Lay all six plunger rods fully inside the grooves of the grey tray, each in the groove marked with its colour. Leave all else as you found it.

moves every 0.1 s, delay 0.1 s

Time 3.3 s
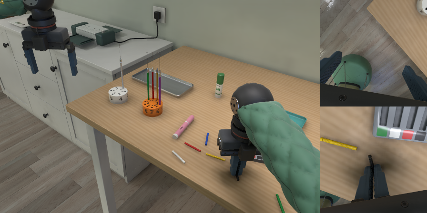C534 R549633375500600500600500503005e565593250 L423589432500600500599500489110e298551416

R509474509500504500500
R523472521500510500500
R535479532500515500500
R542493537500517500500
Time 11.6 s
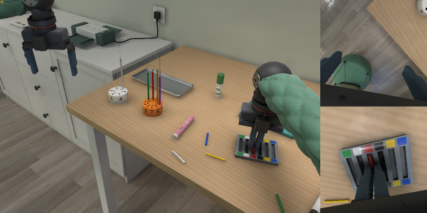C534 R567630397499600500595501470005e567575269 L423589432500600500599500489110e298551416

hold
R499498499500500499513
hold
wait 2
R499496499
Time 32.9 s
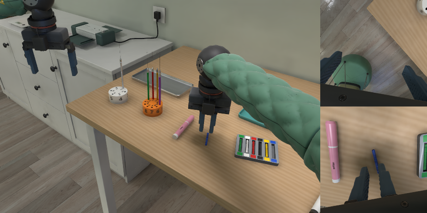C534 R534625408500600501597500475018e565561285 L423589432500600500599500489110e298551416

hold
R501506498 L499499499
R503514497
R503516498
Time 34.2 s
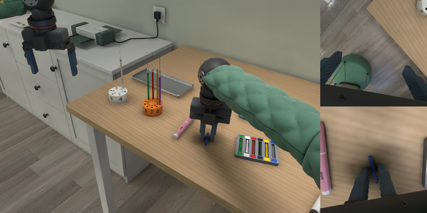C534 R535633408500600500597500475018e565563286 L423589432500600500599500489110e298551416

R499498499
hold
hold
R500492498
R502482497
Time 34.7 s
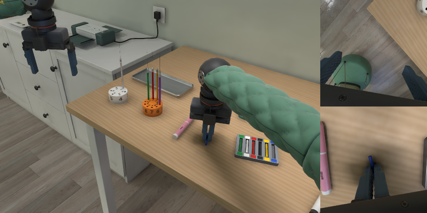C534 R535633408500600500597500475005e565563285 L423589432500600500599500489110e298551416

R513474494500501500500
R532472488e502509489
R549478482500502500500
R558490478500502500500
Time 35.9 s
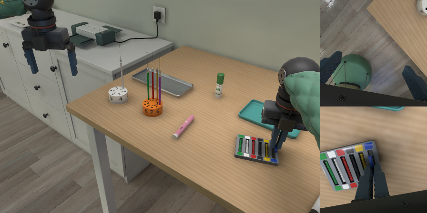C534 R580626392499600500595501469005e567579266 L422589432500600500599500489110e298551416

hold
hold
L500499499
hold
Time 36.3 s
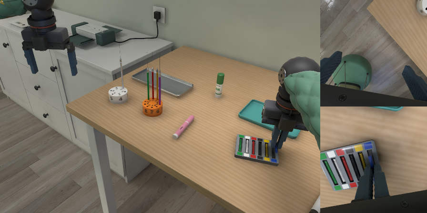C534 R580625392500600500595500469005e567579266 L423589432500600500599500489110e298551416

hold
L498498499
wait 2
R498502499
R498507500
R499509500
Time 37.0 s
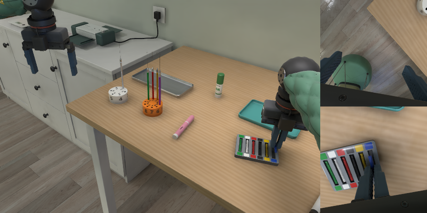C534 R580626392500600500595500470005e567579266 L422589432500600500599500489110e298551416

R499507499
R499504498
R499502499
hold
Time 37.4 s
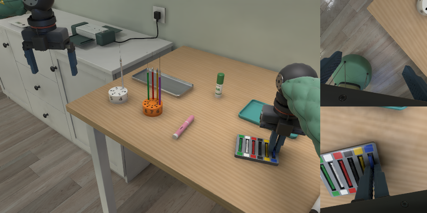C534 R580630393500600500595500470005e567580266 L423589432500600500599500489110e298551416

hold
hold
R499498499500500500540
R499498499500500500540
R499498499500500500540
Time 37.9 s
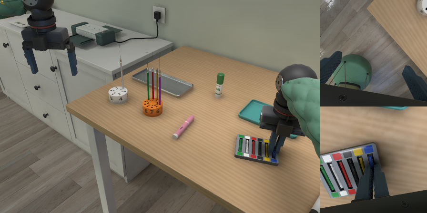C534 R580630393500600500595501469006e567579266 L423589432500600500599500489110e298551416

R499498499500500500540
R499498499500500500523
hold
hold
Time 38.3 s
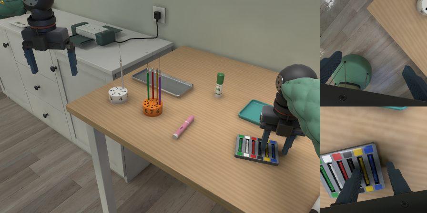C534 R580630393499600500595501469057e567579266 L423589432500600500599500489110e298551416

hold
R498490498
R498476498
R498461499
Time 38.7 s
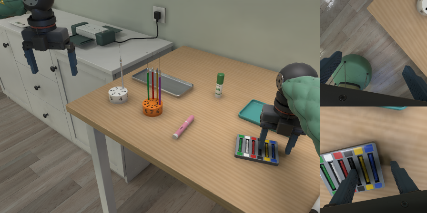C534 R580628393499600500595501469060e567579266 L423589432500600500599500489110e298551416

R498449500
R491445499
R478446499
R471458498
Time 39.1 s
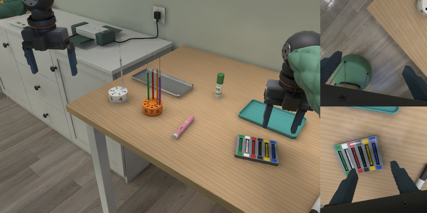C534 R577608393499600501595501469060e567576268 L422589432500600500599500489110e298551416

R473476498
R481492499
R491497499e500495507
Re500497507
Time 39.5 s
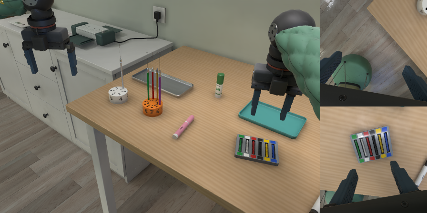C534 R568599393500600500595500469060e567573269 L423589432500600500599500489110e298551416

hold
hold
hold
hold
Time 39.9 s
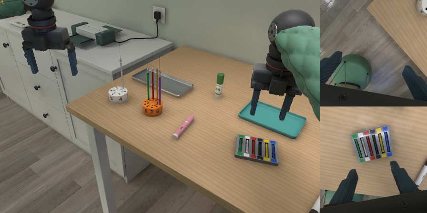C534 R568599393499600500595501469060e567573269 L423589432500600500599500489110e298551416

hold
hold
R499498499
hold
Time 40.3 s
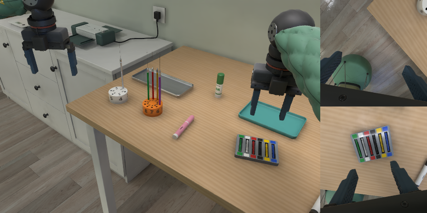C534 R568599393499600500595501469060e567573269 L423589432500600500599500489110e298551416

hold
hold
hold
hold
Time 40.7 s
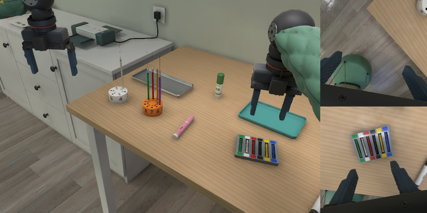C534 R568600393499600500595501469060e567573269 L423589432500600500599500489110e298551416

done
